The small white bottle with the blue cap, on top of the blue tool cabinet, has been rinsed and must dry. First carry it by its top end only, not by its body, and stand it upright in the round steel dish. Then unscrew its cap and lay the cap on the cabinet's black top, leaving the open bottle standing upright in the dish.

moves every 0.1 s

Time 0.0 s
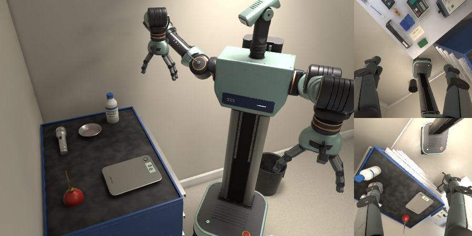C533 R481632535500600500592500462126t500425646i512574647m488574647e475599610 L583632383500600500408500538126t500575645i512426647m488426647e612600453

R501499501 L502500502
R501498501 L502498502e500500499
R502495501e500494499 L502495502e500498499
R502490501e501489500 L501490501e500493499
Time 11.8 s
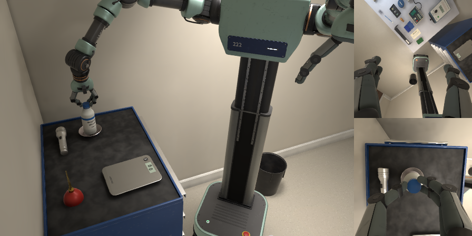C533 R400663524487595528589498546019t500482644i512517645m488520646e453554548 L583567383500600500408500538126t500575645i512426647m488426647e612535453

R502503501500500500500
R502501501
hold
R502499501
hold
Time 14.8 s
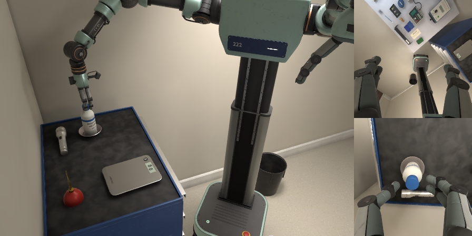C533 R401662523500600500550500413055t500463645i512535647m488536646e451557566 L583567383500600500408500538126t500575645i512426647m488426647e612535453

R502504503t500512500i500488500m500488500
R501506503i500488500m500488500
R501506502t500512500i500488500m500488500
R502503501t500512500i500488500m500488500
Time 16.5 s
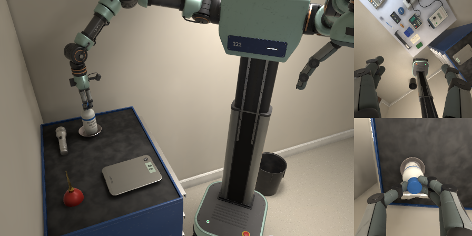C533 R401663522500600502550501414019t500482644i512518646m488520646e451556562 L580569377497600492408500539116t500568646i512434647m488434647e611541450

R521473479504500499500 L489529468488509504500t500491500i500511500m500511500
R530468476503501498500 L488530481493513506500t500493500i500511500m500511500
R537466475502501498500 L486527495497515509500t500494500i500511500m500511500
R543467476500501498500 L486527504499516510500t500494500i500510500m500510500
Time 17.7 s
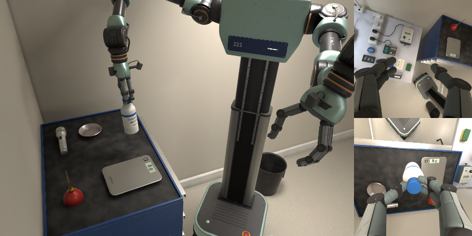C533 R454642496510598484546481413019t500482644i512517646m488519646e454548576 L562604377452587489450483585073t500547646i512457647m488457647e614596447

R551518492485501490500t500521491i500484494m500481493 L493525523496514510500
R543516495487500491500 L495521520497512508500
R535514496490500493500e503563525 L497517517498510507500i500499500m500499500
R531513496491501494500e504543514 L498514515499509506500
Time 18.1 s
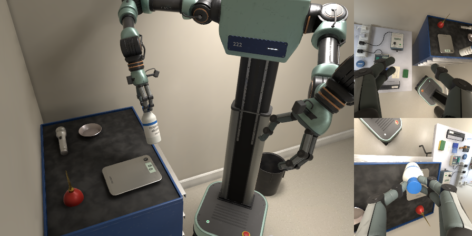C533 R472649492522591466542460418019t500482644i512517646m488519646e453572588 L559613385440580494468483593075t500547645i512455647m488455647e618609451

R530513497492501493500e503515506 L498515515498509506500
R531513499492501493500e505523508 L499516515498509506500
R533514498492501492500e514551517 L499517517498510507500
R533512497492501493500e523572519 L498515518498510507500
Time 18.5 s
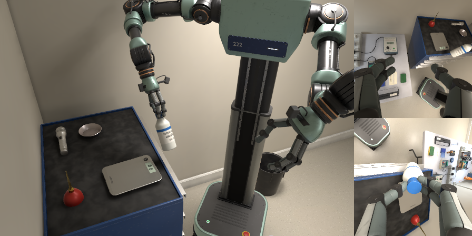C533 R485655490531584456535447423019t500482644i512517646m488519646e455586592 L557620392433574501483483597076t500547645i512454647m488454647e621617455

R532510495493501494500 L497515519498509506500
R531509492493501495500 L497515518498509506500
R530508489494501495500 L498515517498509506500
R530505484496501495500 L498516518498509506500
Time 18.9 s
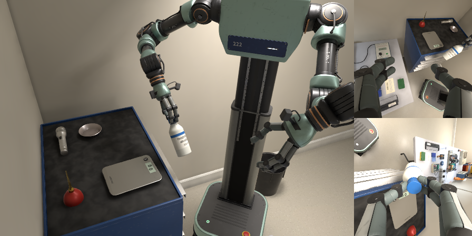C533 R497660486537577447529437428019t500482644i512517646m488519646e470615596 L555626399428569508497486599076t500547645i512454647m488454647e623624460

R530501479497501495500 L497516519498510506500
R529498476497500496500 L497517519498510506500
R528495470498499496500 L496519522497511507500
R527491465500499496500 L495521525497512509500
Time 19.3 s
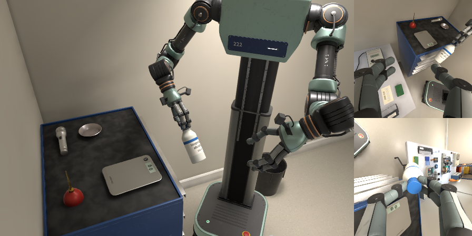C533 R507660478540573444526433431019t500482644i512517646m488519646e493640584 L554632406424563515510489599076t500547645i512454647m488454647e625630466

R527487458502498495500t500523490i500483493m500480492 L492524528496513510500
R527484454504496495500t500521491i500484494m500481493 L491526530496514510500
R527481451505494495500t500522490i500483493m500480492 L487529533496515511500
R525481452507494496500t500525487i500480491m500477490 L482530534496514511500
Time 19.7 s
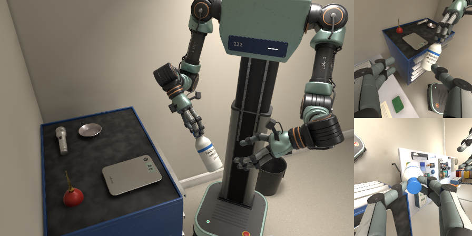C533 R520654457549572450524434429019t500482644i512517646m488519646e514650552 L549644420420552528532498595076t500547645i512454647m488454647e625637474

R521482456508494498500t500522490i500483493m500480492 L479529533496512510500
R516485465508495499500t500525487i500480491m500477490 L479524528496509508500
R510490479505497500500t500528486i500478490m500475489 L481518522497507506500
R505495492 L483513518498505504500
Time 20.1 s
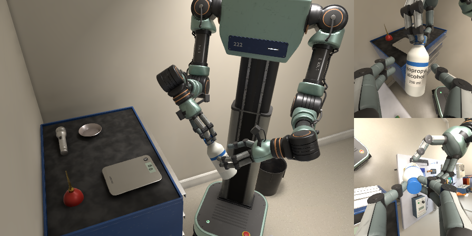C533 R527648442554575462528441424019t500482644i512517646m488519646e523643528 L541655431418544538545508589076t500547645i512454647m488454647e620640482

Rt500524488i500481492m500478490 L487509513
Rt500520491i500484494m500481492 L490506509500501501500
R500499502 L494503506
L497501502500501500500
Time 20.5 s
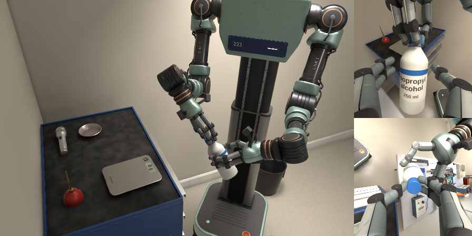C533 R527648442554575462528441424019t500482644i512517646m488519646e523643528 L536658435418542539547510588076t500547645i512454647m488454647e617641484

hold
hold
hold
hold
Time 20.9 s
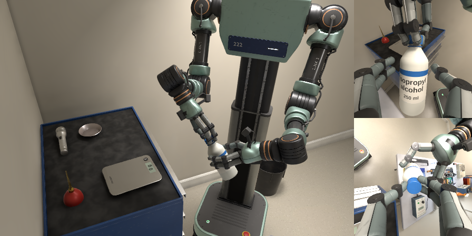C533 R527648441554575462528441424019t500482644i512517646m488519646e523643528 L536658435419543540548509587076t500547645i512454647m488454647e616640484

L501498502
R499499502 L502498503
hold
hold
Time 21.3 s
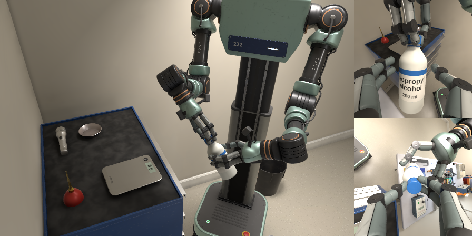C533 R527648442554575462528441424019t500482644i512517646m488519646e523643528 L536658435419543540548509587076t500547645i512454647m488454647e616641484

hold
R500499501 L499498502t500495500i500505500m500505500
L498498503501499501500
L497499503502499501500t500495500i500505500m500505500
R501499501 L498500503502499501500t500495500i500505500m500505500
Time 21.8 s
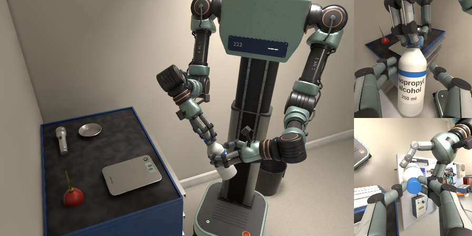C533 R526648442554575462528441424019t500482644i512517646m488519646e523643528 L535658436418542540547509588068t500543645i512458647m488458647e616641485

L498499502t500495500i500505500m500505500
Lt500495500i500505500m500505500
Lt500495500i500505500m500505500
Lt500495500i500505500m500505500
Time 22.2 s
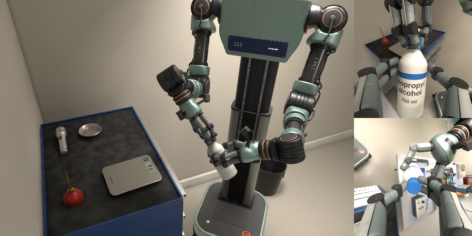C533 R527648442554575462528441424019t500482644i512517646m488519646e523643528 L535658436418541540546508588057t500537645i512463647m488463647e616641485

Lt500495500i500505500m500505500
Lt500501500i500505500m500499500
Lt500487497i500509498m500510498
Lt500474492i500519495m500520495
Lt500463486i500527492m500528492
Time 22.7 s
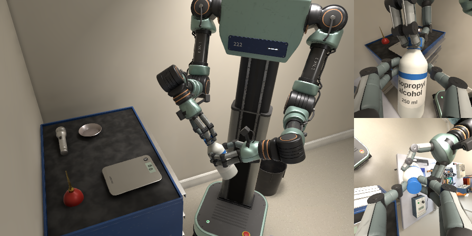C533 R527648442554575462528441424019t500482644i512517646m488519646e523643528 L535658436418541540546508588050t500534645i512468646m488467646e616641485

hold
Li500527492m500528492
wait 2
R501500501
R502502500499499500500
R502501501498497501500
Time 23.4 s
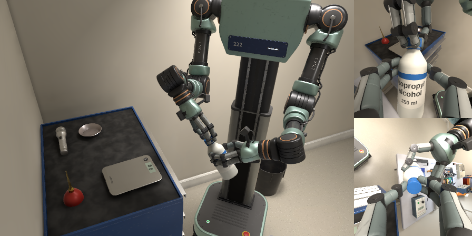C533 R527648442554575461528441424019t500482644i512517646m488519646e523643528 L535658436418541540546508588048t500532645i512468646m488467646e616641485

R501501501497494502500t500522490i500482492m500479491
R501500501495493503500t500525488i500480491m500477490
R501500501495493504500t500528486i500478490m500474488
R501500501495493504500t500529485i500477490m500474488
